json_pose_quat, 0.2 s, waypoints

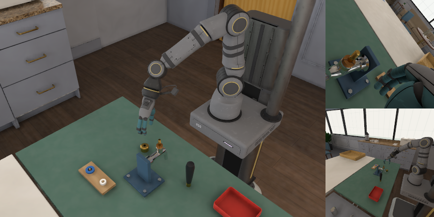R 429 -91 149, 0 -1 -100, 95 31 0, 45, tips 12 10 105, 20 68 105, 5 68 105. Base. Camera 943 516 899, -54 -55 -64, -72 70 0
{"arm": {"position": [0.429, -0.091, 0.149], "rotation": [0.001, 0.586, 0.810, -0.004], "gripper": 0.045, "thumb": [0.012, 0.010, 0.105], "index": [0.020, 0.068, 0.105], "middle": [0.005, 0.068, 0.105]}, "base": [0.000, 0.000, 0.000]}

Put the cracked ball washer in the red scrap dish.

{"arm": {"position": [0.443, -0.009, 0.180], "rotation": [-0.002, 0.714, 0.700, 0.002], "gripper": 0.046, "thumb": [0.012, 0.011, 0.105]}, "base": [0.000, 0.000, -0.001]}
